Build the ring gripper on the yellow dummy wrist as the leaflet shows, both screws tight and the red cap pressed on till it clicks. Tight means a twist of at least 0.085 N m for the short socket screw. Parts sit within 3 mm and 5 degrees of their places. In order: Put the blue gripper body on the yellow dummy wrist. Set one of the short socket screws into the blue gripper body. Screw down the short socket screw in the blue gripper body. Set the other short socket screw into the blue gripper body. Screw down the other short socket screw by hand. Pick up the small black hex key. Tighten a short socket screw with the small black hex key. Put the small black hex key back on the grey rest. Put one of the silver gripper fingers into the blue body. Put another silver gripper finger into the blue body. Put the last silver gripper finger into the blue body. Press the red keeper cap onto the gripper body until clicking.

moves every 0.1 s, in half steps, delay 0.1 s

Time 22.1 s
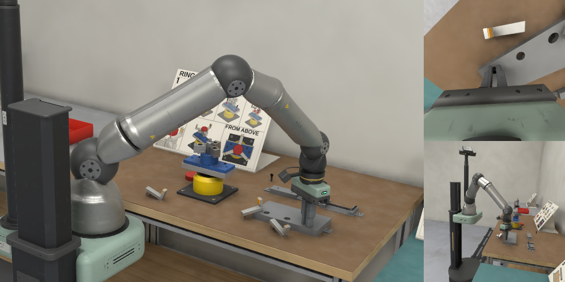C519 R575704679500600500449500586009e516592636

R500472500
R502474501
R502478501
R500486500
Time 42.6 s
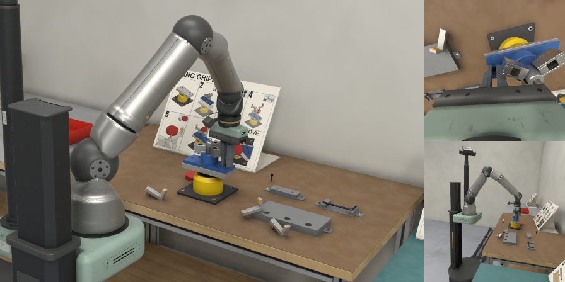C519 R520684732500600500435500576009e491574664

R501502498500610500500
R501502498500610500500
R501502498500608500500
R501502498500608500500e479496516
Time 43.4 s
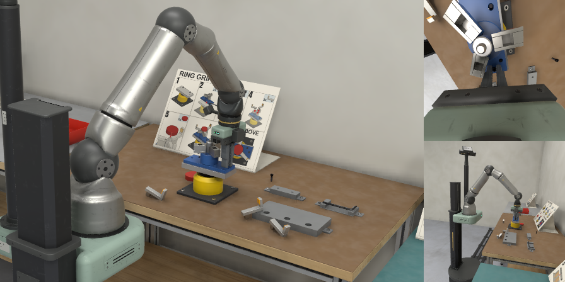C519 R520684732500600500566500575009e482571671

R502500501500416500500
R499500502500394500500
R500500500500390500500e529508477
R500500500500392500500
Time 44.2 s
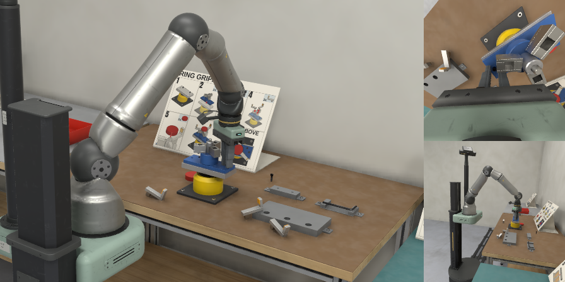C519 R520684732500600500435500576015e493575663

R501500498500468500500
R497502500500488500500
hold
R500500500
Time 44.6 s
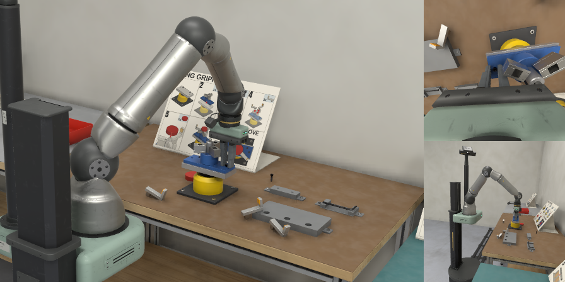C519 R520684732500600500418500557015e494575662

hold
R500500500500508500485
R500500500500546500500
R501500498500588500500
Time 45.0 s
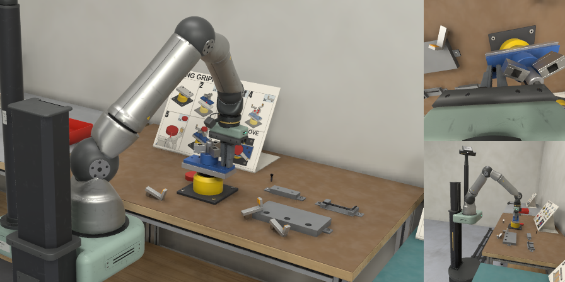C519 R520684732500600500428500569008e493575663

R501500498500606500500
R501500498500610500500
R503500500500610500500e476492517
R503500500500608500500
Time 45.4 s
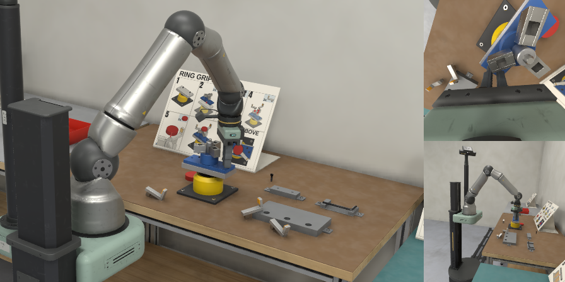C519 R520684732500600500502500600008e487572667

R503500500500608500500
R503500500498602499500
R503500500498570499500
R503500500500526500510
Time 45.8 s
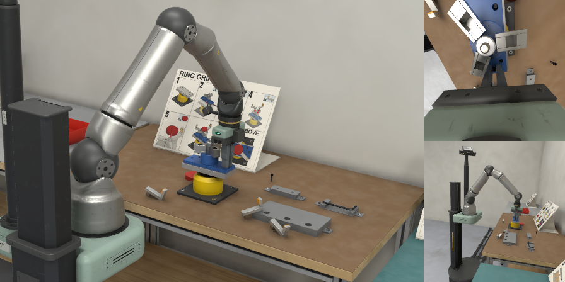C519 R520684732500600500563500578008e482571671

R503500500500466500507
R503500500501416498500e523504480
R499500502501394498500
R500500500500390500500
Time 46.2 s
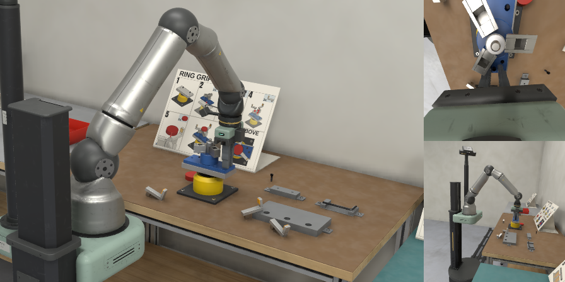C519 R521684732500600500522500597015e485572668

R499500502500392500500
R500500500500392500500e529510477
R498500499500392500500
R500500500500398500500
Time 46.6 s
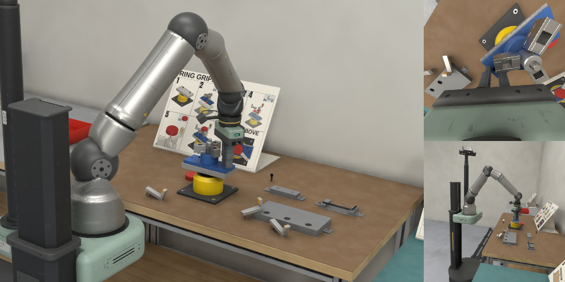C519 R521684732500600500443500582015e491574664

R500500500500430500500
R500500500500474500485
R500500500500534500500e495498503
R501500498500584500500
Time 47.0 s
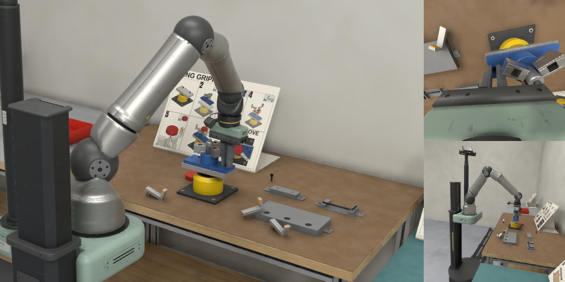C519 R520684732500600500428500569009e493575663

R501500498500606500500
R501500498500610500500
R501500498500610500500e475492521
R501500498500608500500
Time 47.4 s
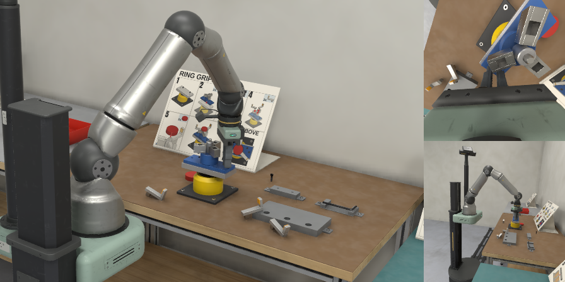C519 R520684732500600500501500600009e487572667

R501500498499608502500
R500500500497602500500
R502500501498570499500
R502500501501526498510
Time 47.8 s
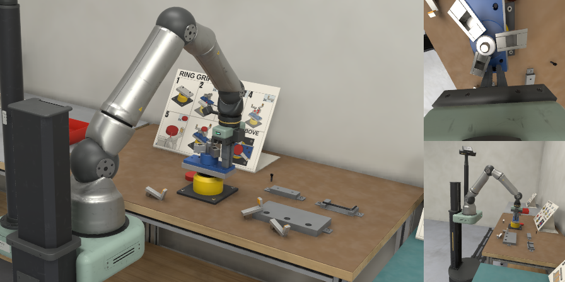C519 R520684732500600500566500575009e482571672

R502500501501466498506e512502489
R500500500500416500500
R501500498500396500500
R500500500500392500500
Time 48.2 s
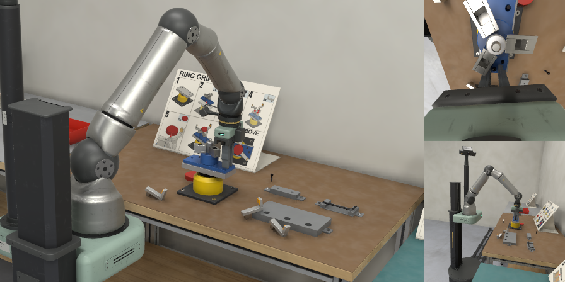C519 R521684732500600500522500597015e485572668

R500500500500392500500
R500500500500390500500e532510477
R500500500500392500500
R500500500500398500500
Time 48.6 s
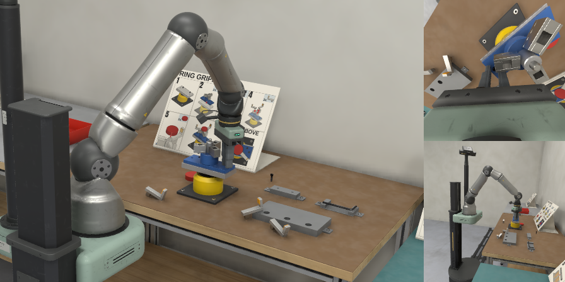C519 R521684732500600500452500587015e490573665

R500500500500430500500
R500500500500474500485
R499500502500534500500
R501502498500584500500e482492513
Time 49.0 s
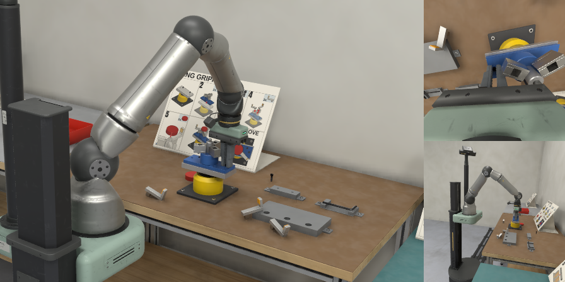C519 R520684732500600500423500563009e493575662

R501502498500606500500
R501502498500610500500
R501502498500610500500
R501502498500610500500e477494520
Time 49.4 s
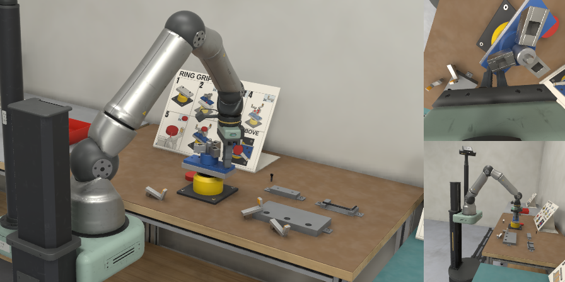C519 R520684732500600500491500600009e488573666

R501502498500608500500
R501502498500602500500
R502502501500570500500
R502502501498526499510
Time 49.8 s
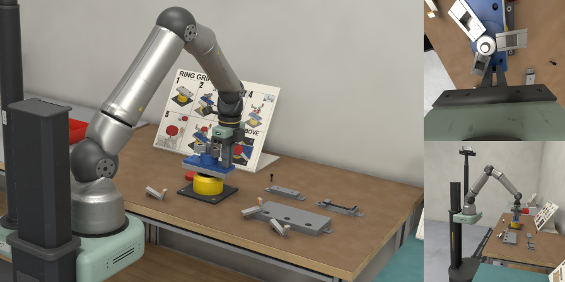C519 R520684732500600500566500575009e482571671

R502502501498466499506
R500500500500416500500
R500498497500394500500e530506475
R500500500500390500500
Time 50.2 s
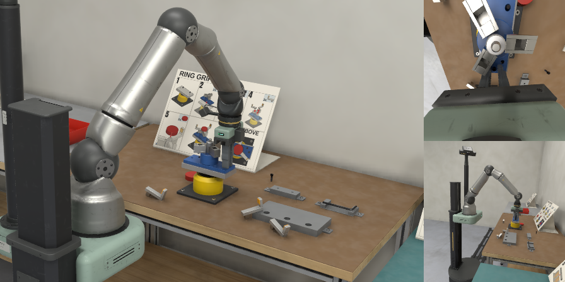C519 R521684732500600500532500595015e483571670

R500500500500392500500
R499500502500392500500
R500500500500392500500
R500500500500398500500e532514477
